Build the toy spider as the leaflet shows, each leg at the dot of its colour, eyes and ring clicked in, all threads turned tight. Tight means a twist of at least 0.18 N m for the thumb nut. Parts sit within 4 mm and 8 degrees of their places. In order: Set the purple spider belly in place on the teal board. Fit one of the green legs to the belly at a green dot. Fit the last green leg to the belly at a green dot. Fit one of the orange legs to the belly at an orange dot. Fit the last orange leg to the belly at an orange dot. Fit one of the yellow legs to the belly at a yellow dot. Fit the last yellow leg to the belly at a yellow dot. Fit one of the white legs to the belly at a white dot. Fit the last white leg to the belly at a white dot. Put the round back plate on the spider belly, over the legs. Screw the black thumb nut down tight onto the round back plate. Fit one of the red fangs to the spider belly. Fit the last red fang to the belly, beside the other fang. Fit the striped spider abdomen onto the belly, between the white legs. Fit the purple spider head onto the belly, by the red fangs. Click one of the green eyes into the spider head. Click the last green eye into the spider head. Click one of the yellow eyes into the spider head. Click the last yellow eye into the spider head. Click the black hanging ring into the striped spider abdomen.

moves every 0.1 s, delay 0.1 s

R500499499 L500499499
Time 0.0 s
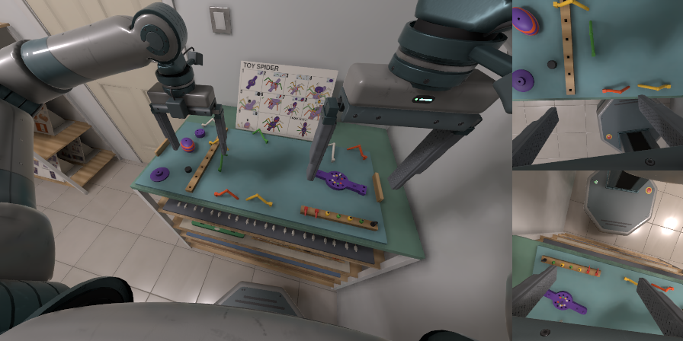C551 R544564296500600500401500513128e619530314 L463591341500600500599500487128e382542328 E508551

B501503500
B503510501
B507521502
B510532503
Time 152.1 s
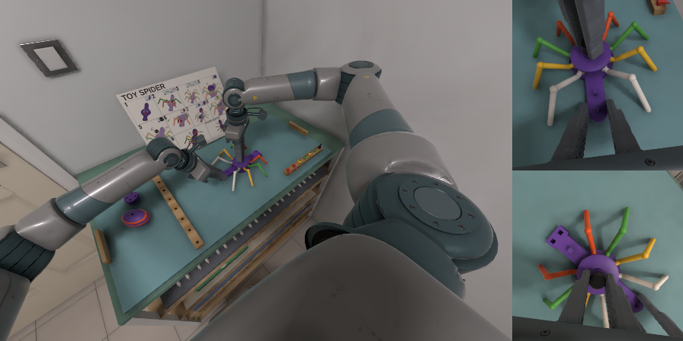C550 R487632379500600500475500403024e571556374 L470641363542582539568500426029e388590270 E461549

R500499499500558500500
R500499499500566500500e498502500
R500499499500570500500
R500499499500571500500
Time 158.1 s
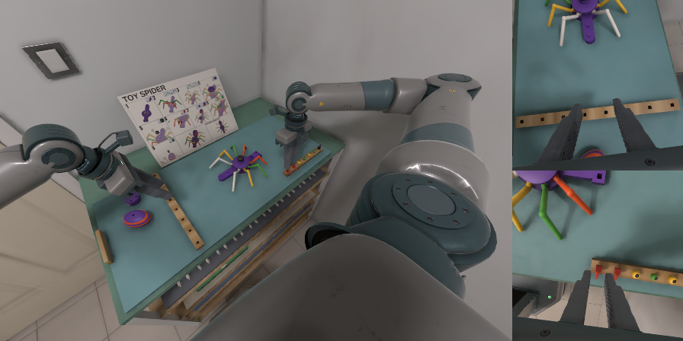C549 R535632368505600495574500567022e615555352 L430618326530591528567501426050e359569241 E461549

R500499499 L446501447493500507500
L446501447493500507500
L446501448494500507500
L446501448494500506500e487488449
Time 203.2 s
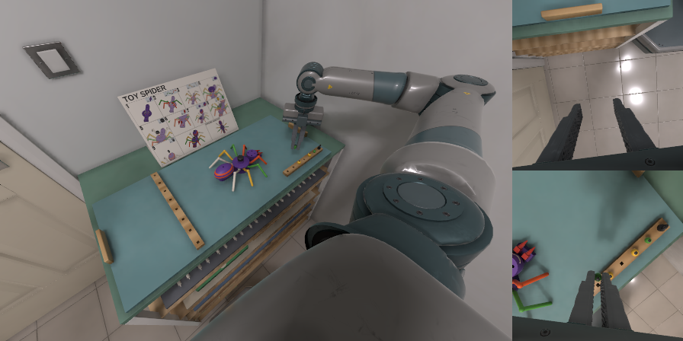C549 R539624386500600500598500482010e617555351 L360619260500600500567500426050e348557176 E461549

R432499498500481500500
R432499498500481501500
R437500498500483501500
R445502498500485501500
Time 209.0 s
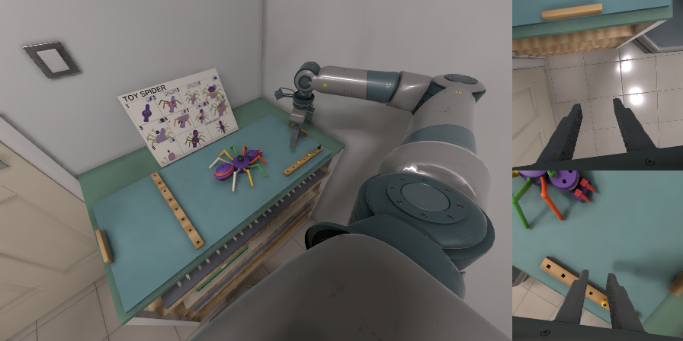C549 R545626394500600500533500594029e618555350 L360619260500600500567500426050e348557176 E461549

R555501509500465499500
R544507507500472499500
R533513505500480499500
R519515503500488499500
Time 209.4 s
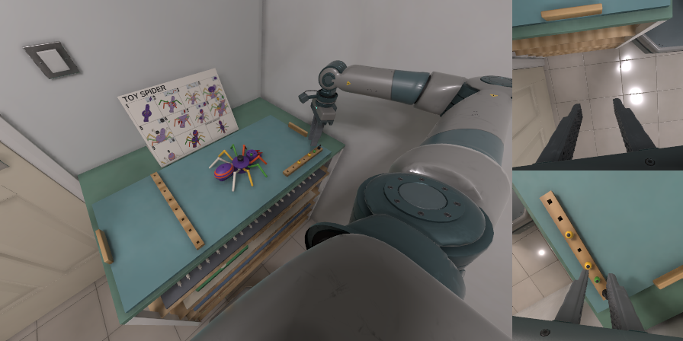C549 R563627397500600500492500600029e627552341 L360619260500600500567500426050e348557176 E461549

R510513501
R503508500
hold
hold
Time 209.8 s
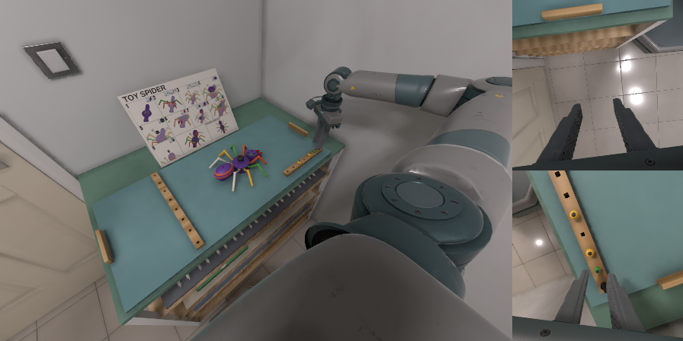C549 R569631398500600500481500598029e628552339 L360619260500600500567500426050e348557176 E461549

hold
R500507498
R501514498
R501520499
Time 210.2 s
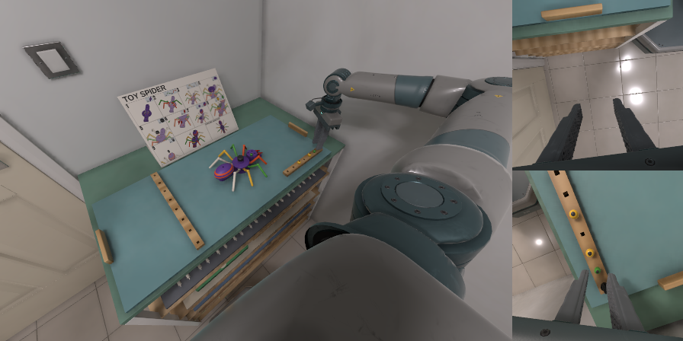C549 R569633398501600500481500598029e628552339 L360619260500600500567500426050e348557176 E461549

R501520499
R500516499
R500511499
R500505499
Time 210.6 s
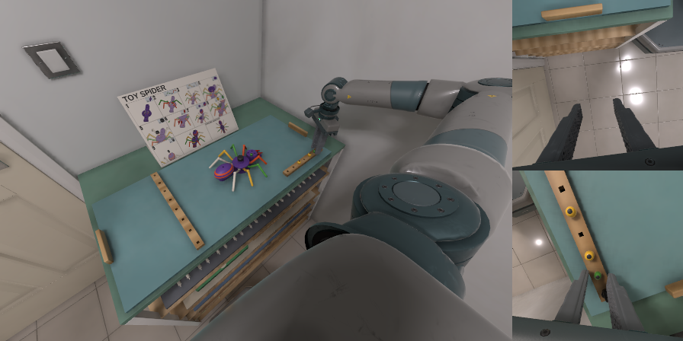C549 R569640398501600500481500598029e628552340 L360619260500600500567500426050e348557176 E461549

hold
hold
R500499499500499501470
hold
hold
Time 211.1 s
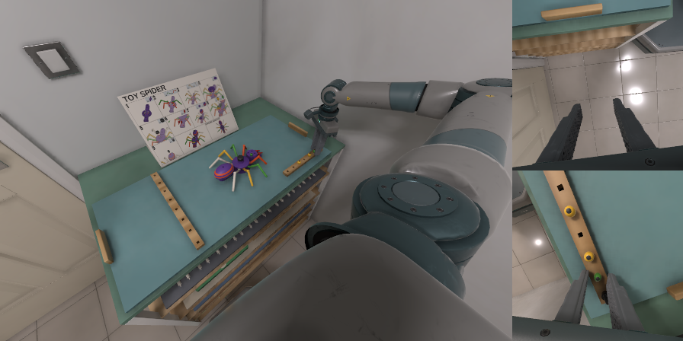C549 R569641398500600500481500598029e628553340 L360619260500600500567500426050e348557176 E461549

hold
hold
hold
hold
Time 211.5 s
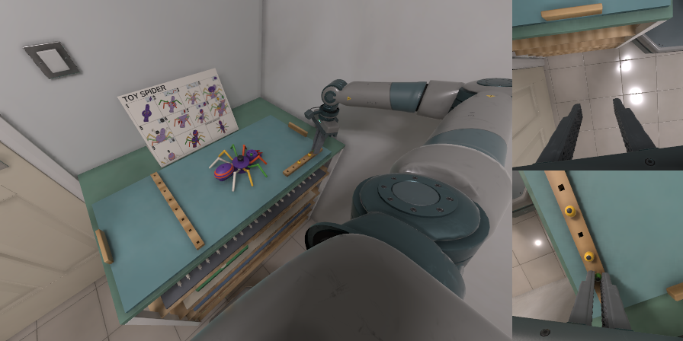C549 R569641398500600500480500598010e628553340 L360619260500600500567500426050e348557176 E461549

hold
R500488499
R500477499
R495462498501497500500
R488455497500492500500
R473459496500481500500
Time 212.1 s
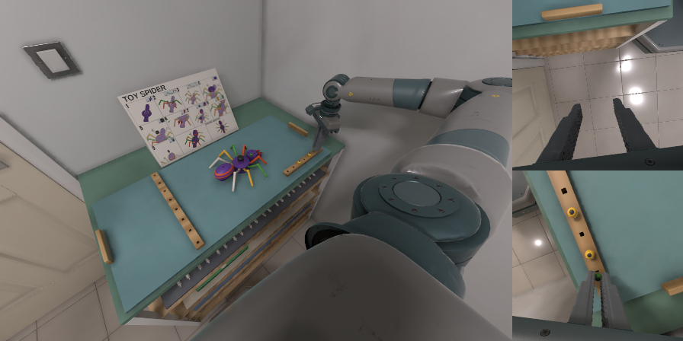C549 R568635398500600500480500598010e628552339 L360619260500600500567500426050e348557176 E461549

R458471495500471499500
R443484494500460499500
R434493493500453499500e463509537 Le499500501
R429497492500449500500e457508540
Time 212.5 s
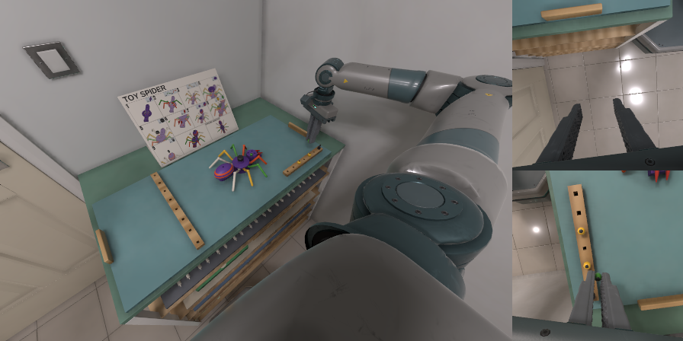C549 R556624397500600500453500588010e624553345 L360619260500600500567500426050e348557176 E461549

R428498491500448500500
R427498491500448500500
R427499491500449500500
R427499491500449501500
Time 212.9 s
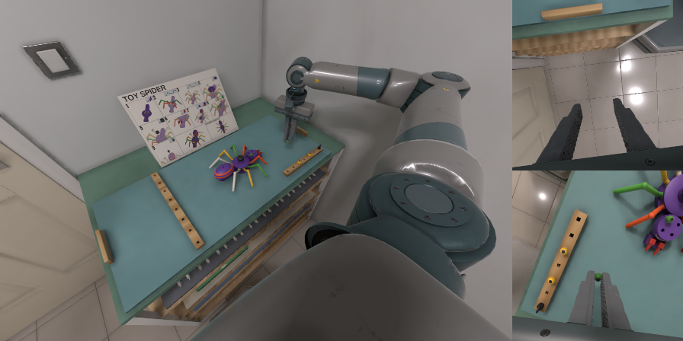C549 R533623395500600500411500546010e609556357 L360619260500600500567500426050e348557176 E461549

R428499492500449501500
R432499492500451501500
R438501493500456500500e443504524
R450509494501465500500e455506517
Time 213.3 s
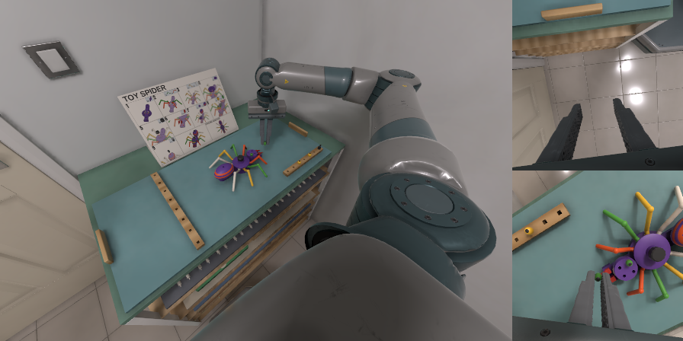C549 R509623392500600500401500489010e590558368 L360619260500600500567500426050e348557176 E461549

R464517495501474500500e464506512
R479520497501484501500
R490517498500492501500
R497511499
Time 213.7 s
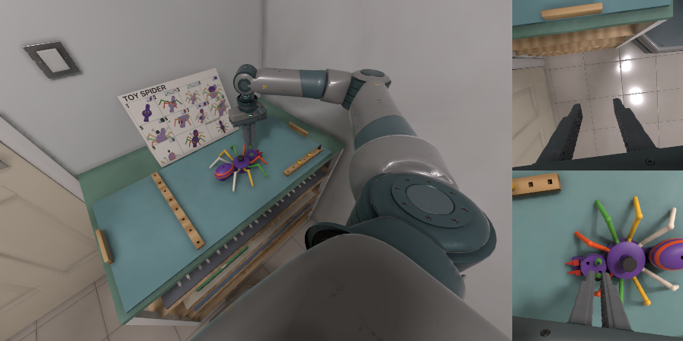C549 R495628390501600500410501455010e578560373 L361619260500600500567500426050e349557176 E461549

R500505499
hold
hold
hold
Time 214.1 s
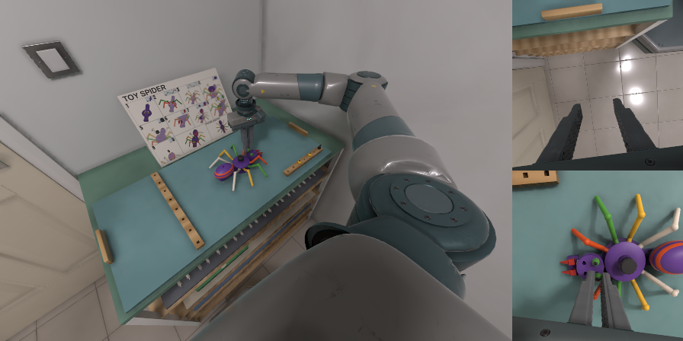C549 R494631390500600500412500453010e577561373 L361619260500600500567500426050e348557176 E461549

R501501499
R501504500500499500500
R501505500
R501506500
R500505499
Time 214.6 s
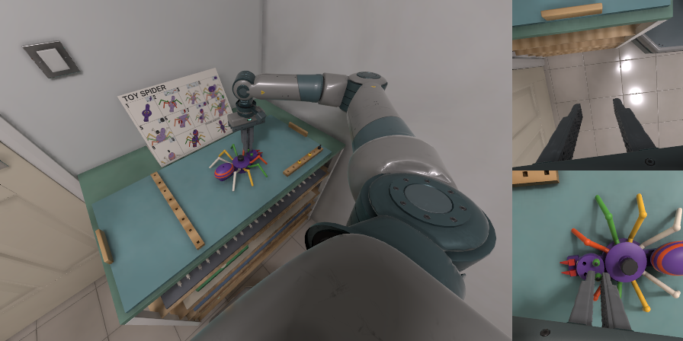C549 R494632391500600500412500453010e577562373 L361619260500600500567500426050e348557176 E461549

R500505499
hold
hold
R501500499
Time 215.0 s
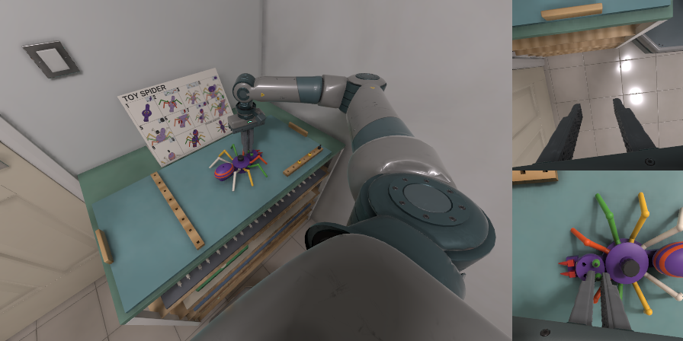C549 R494634391500600500412500452010e577562373 L361619260500600500567500426050e348557176 E461549

hold
hold
hold
R501502499
R501504499
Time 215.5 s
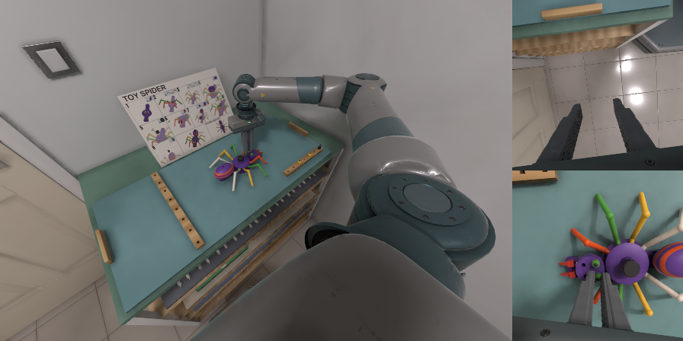C549 R494634390500600500412500452010e577563372 L361619260500600500567500426050e348557176 E461549

R501506499
R501508499
hold
R501508499
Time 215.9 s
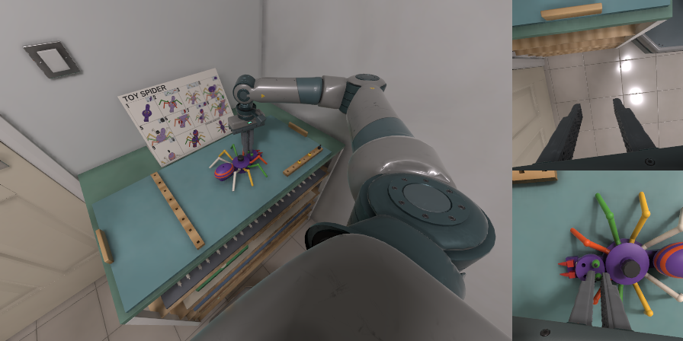C549 R494634391500600500412500453010e577563373 L360619260500600500567500426050e348557176 E461549

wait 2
R501503499
R501500499500500499510
R501499499500500500508
R501498499500500500500
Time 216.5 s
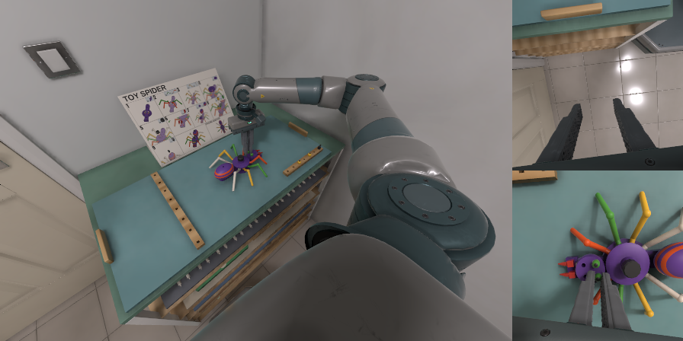C549 R494635391500600500412500453015e577563373 L360619260500600500567500426050e348557176 E461549

hold
hold
R500499499
hold
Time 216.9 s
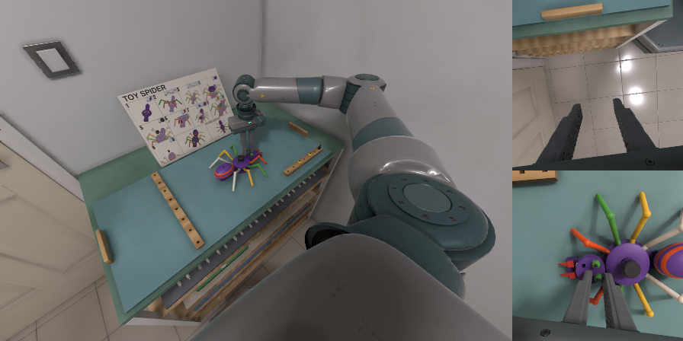C549 R494634390500600500412500453018e577563373 L361619260500600500567500426050e348557176 E461549

hold
hold
R501489499
R503480499500502500500
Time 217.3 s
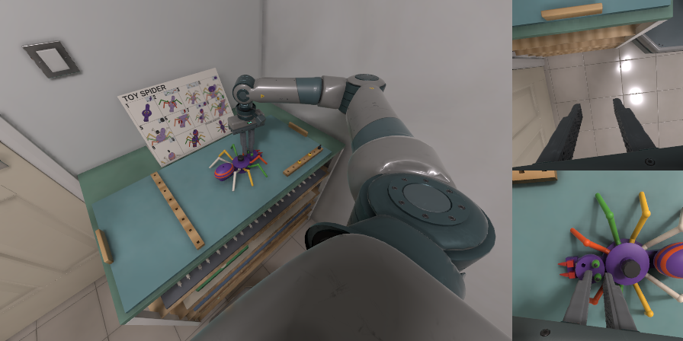C549 R494635390500600500412500453018e577563373 L361619260500600500567500426050e348557176 E461549

R510474498500507500500
R520476495500515500500
R538483493500528500500
R553491490500540500514
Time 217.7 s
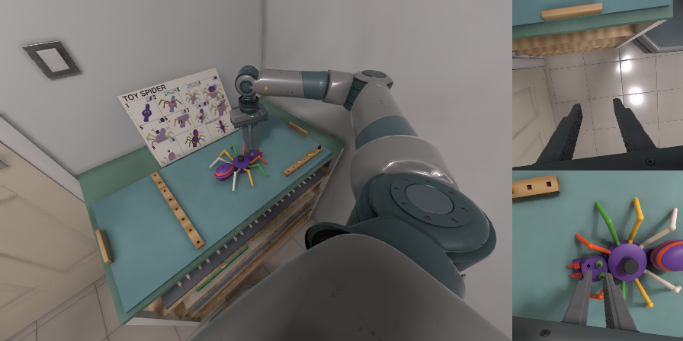C549 R498627390500600500408500462018e580560372 L361619260500600500567500426050e349557176 E461549

R565496488500549500500
R570498486500553500500
R572499486500555500500
R572499486500555500500
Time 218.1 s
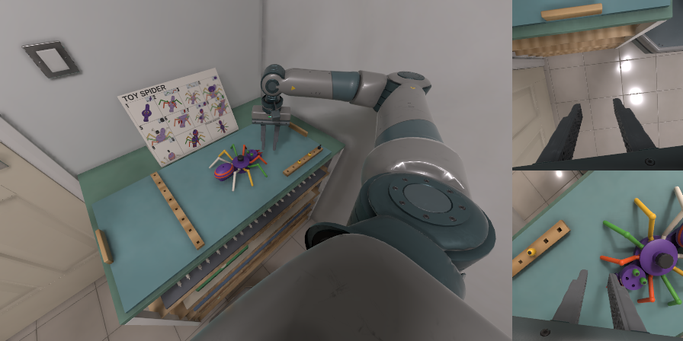C549 R518626386500600501401500516032e598558364 L360619260500600500567500426050e348557176 E461549

R569499487499553500500
R563500488499548500500
R551506490499539500500
R539513492500530500500
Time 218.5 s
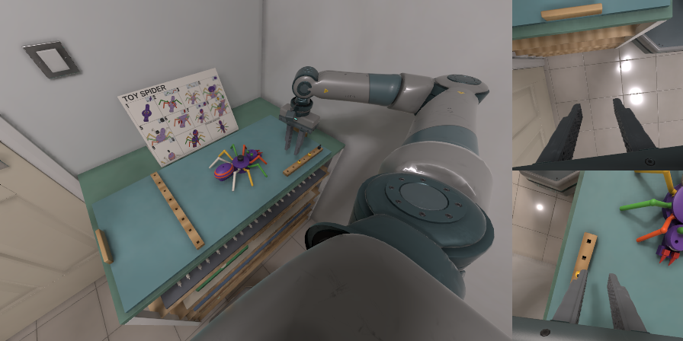C549 R541626382500600500428500569032e617555351 L360619260500600500567500426050e348557176 E461549

R524516495500518500500
R513515497500510500500
R504509498
hold
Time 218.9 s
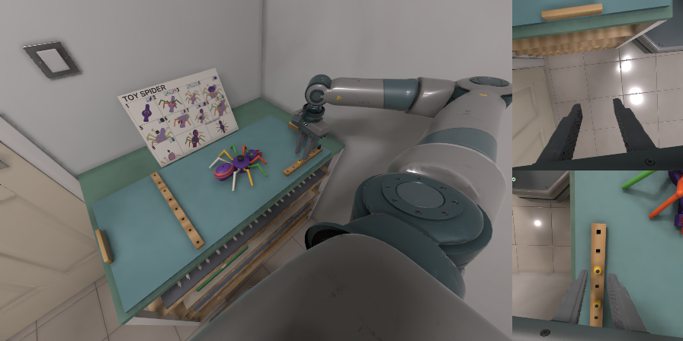C549 R549631381500600500444500583032e625553344 L360619260500600500567500426050e348557176 E461549

hold
hold
R501507500
R501514500
R501520500
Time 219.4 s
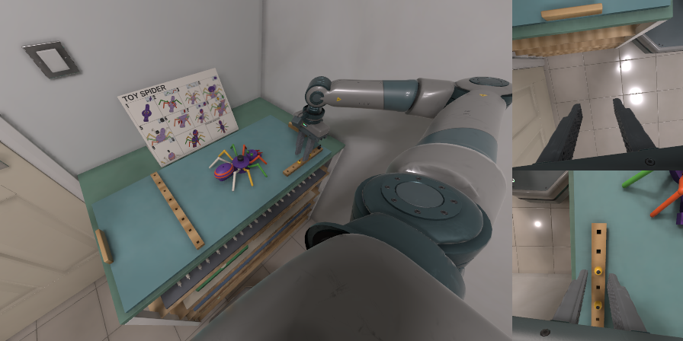C549 R549632381500600500445500583032e625553344 L360619260500600500567500426050e348557176 E461549

R500520500
R500516499
R500511499
hold
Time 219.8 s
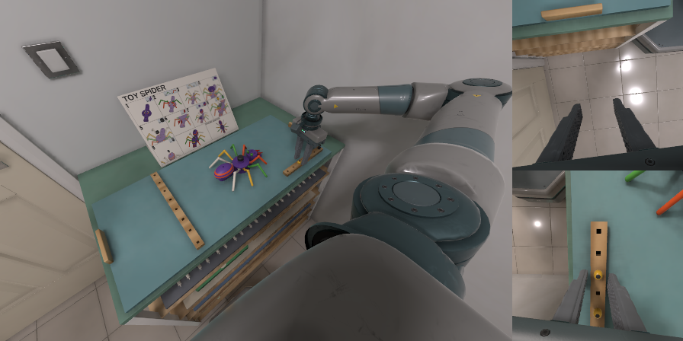C549 R549639381500600500445500583032e624554344 L360619260500600500567500426050e348557176 E461549

hold
hold
R500499499500500500467
hold
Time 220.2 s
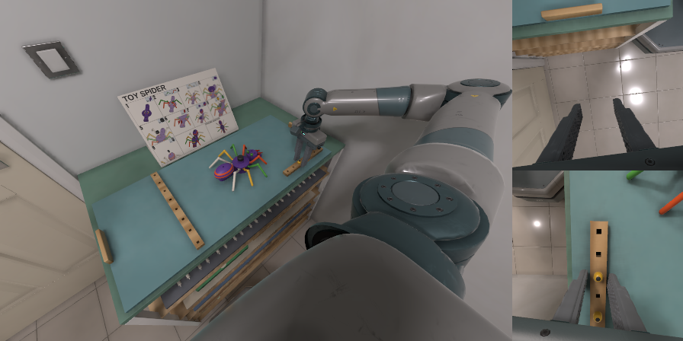C549 R549640381500600500445500583032e624555345 L360619260500600500567500426050e348557176 E461549

hold
hold
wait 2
R500489499
R500478499
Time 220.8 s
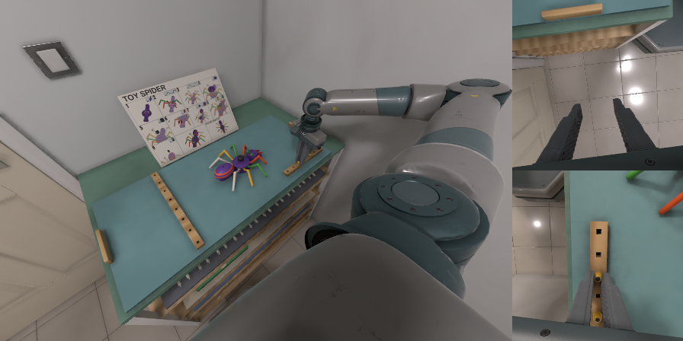C549 R549640381500600500445500583013e624555345 L360619260500600500567500426050e348557176 E461549

R496464500
R490456501
R477459503500501499500
R462469506500502499500e471504529
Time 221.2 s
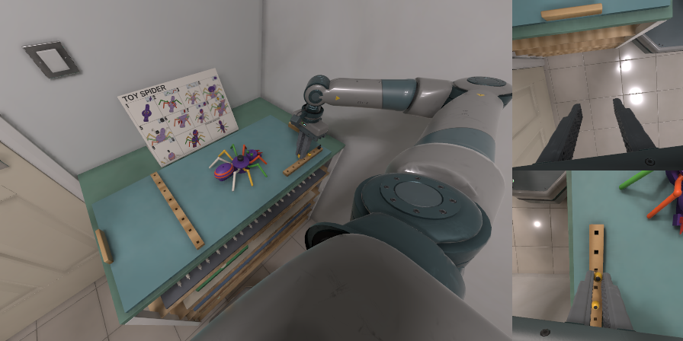C549 R547629382500600500445500583013e624554344 L360619260500600500567500426050e348557176 E461549

R448483510500503499500e457507539
R438492512500504500500e448508542
R433497512500504500500e443508542
R431498512501504500500
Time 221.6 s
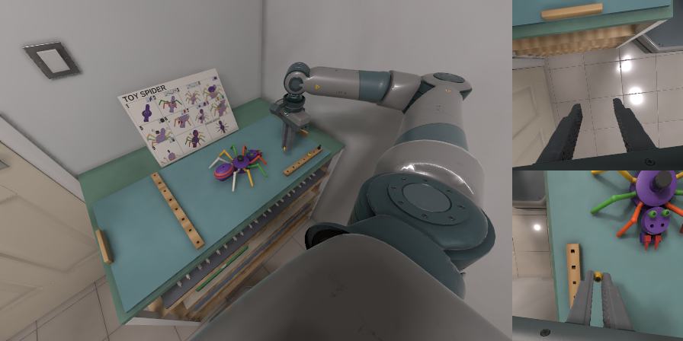C549 R530623385501600500448501585013e612556355 L360619260500600500567500426050e348557176 E461549

R436500510501503500500
R442502509501503501500
R455510507
R467517506501502501500
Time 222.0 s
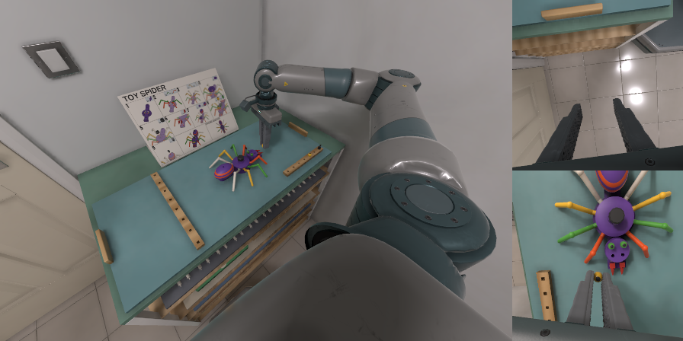C549 R509624388501600500451501587013e593558367 L361619260500600500567500426050e348557176 E461549

R481520503
R491517501
R497510500
hold
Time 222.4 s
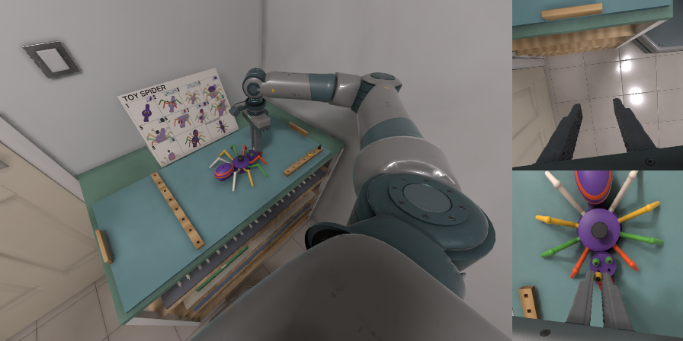C549 R502630390501600500452500588013e585561370 L361619260500600500567500426050e348557176 E461549

hold
hold
R501502499
R501504499
R501505499
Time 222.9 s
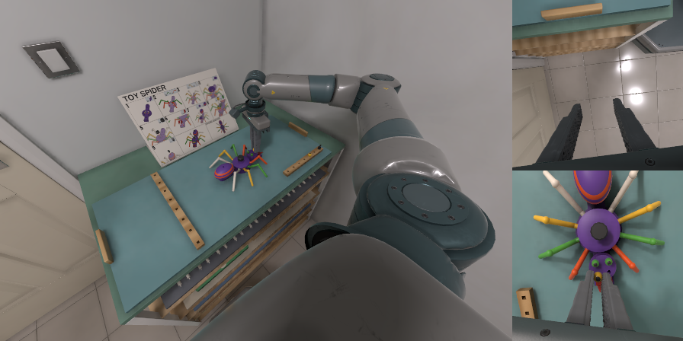C549 R502631390500600501452500588013e585562370 L361619260500600500567500426050e348557176 E461549

R501505499
R501505499
R500505499
hold
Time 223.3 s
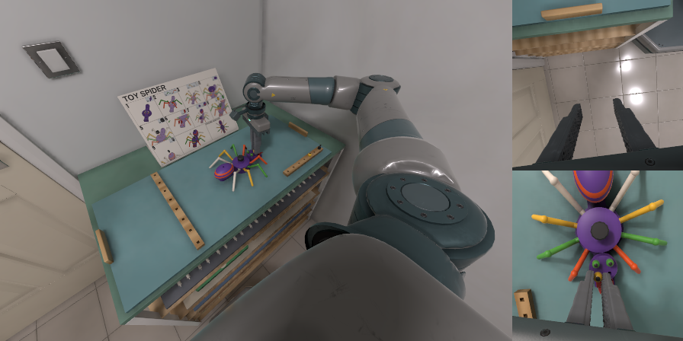C549 R502633390500600501452500588013e585562370 L361619260500600500567500426050e348557176 E461549

hold
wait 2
R501502499
R501504499
R501507499
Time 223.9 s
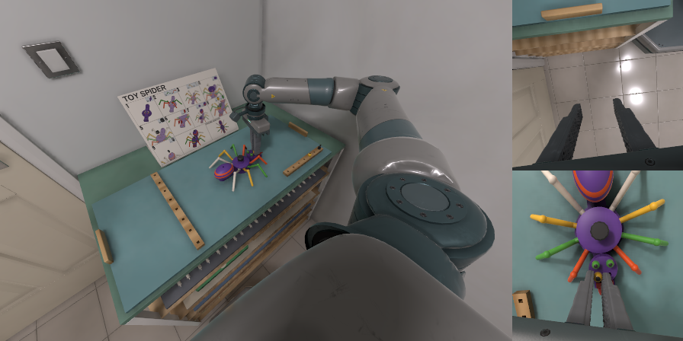C549 R502634390500600501452500588013e585563370 L361619260500600500567500426050e348557176 E461549

R501508499499500500500
R501509499
hold
hold
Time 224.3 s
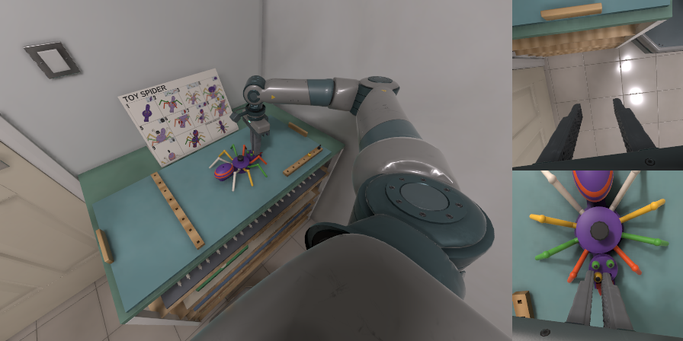C549 R502635390500600500452500588013e585563370 L360619260500600500567500426050e348557176 E461549

R501503499
R501500499500500500510
R501500499500500500509
hold
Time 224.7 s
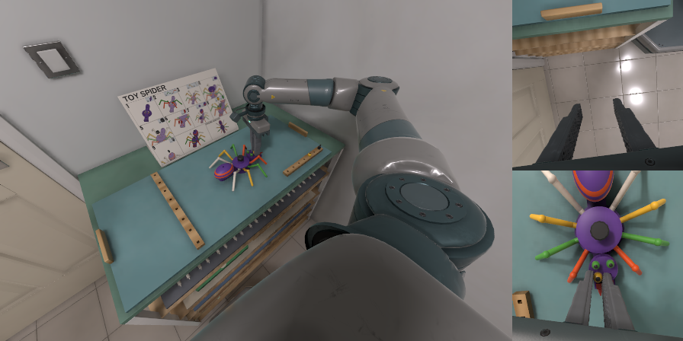C549 R502635390500600500452500588023e585563370 L360619260500600500567500426050e348557176 E461549

R501498499
hold
hold
hold
hold
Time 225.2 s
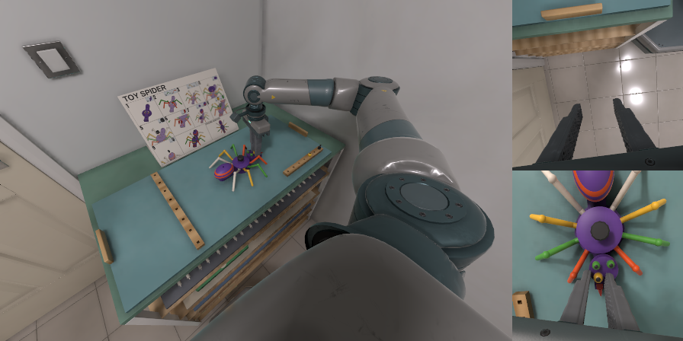C549 R502635390500600500452500588022e585563370 L361619260500600500567500426050e348557176 E461549

R500490499
R502481499
R508475500
R517475500
R532481500500501500500
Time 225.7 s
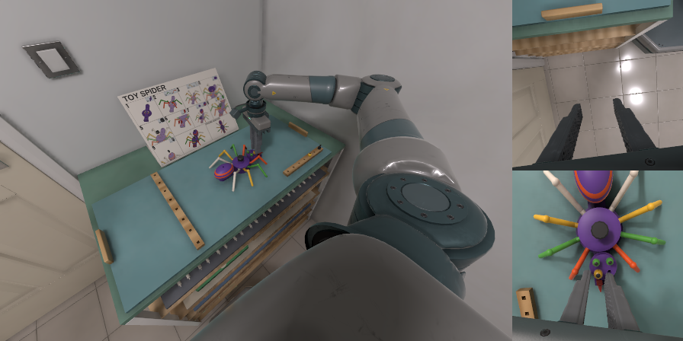C549 R503630390500600500452500588022e586562370 L361619260500600500567500426050e348557176 E461549

R546489501500501500511
R559496502
R565499502500501500500
R568499502
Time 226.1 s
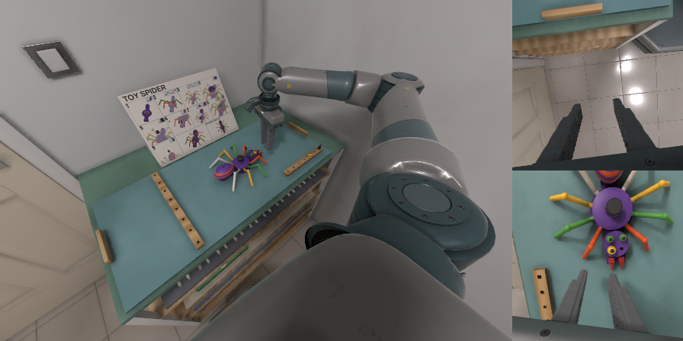C549 R516626390500600500453500588033e597559365 L361619260500600500567500426050e348557176 E461549

R569499502500502500500
R570499502
R569499503
R564499503500501500500
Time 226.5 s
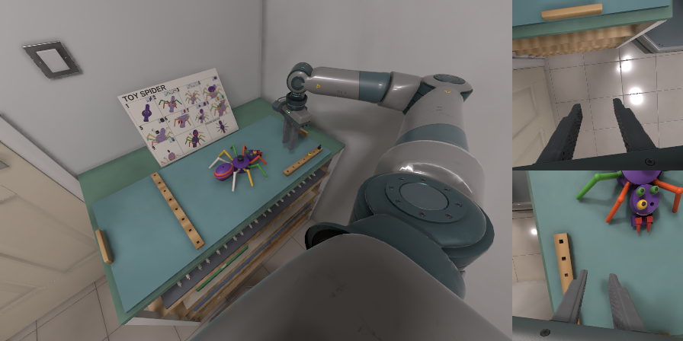C549 R538626392500600500455499589033e615556353 L360619260500600500567500426050e348557176 E461549

R557501502
R545507501500501499500
R533513500500501499500
R520515500
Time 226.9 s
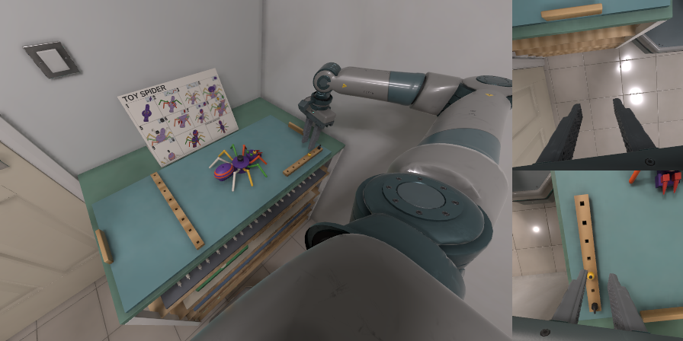C549 R558627393499600500455500590033e626552342 L360619260500600500567500426050e348557176 E461549

R511514500
hold
hold
R500500499500500500500
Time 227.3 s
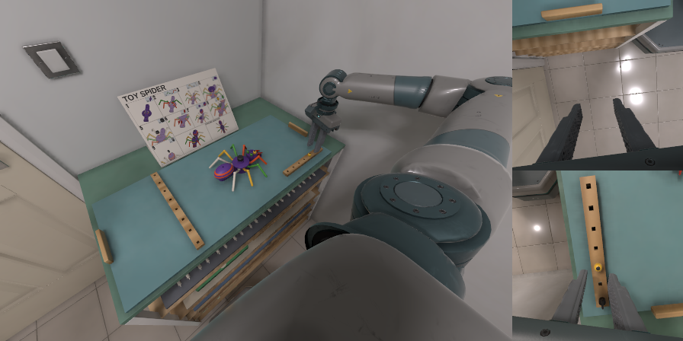C549 R563632393500600500456500590033e628552339 L360619260500600500567500426050e348557176 E461549

hold
hold
R500507499
R500514499
R500520499
